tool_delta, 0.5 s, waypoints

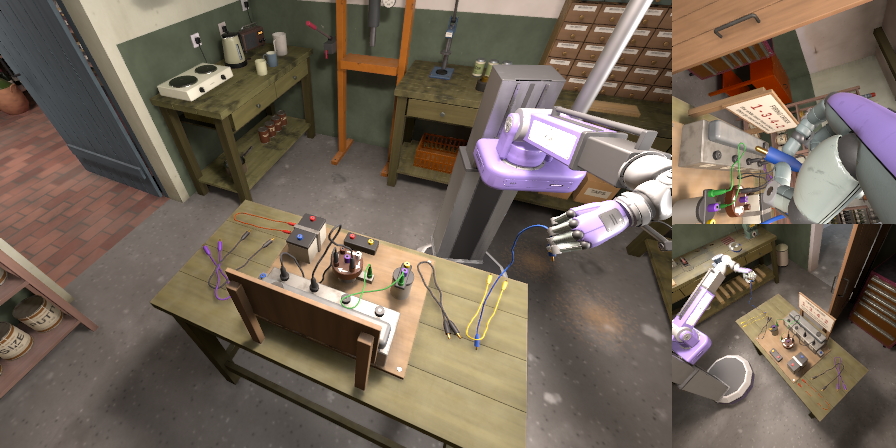R 421 505 408, -49 81 31, -79 -27 -55, 0, tips 18 36 104, 19 59 104, 7 33 70, -8 29 64, -17 31 57. Base. Camera 1762, -2 72 69, 100 2 0

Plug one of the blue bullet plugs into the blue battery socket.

R330499401479460464500t500504497i501494497m500500500r500500499l501500501 B500500500
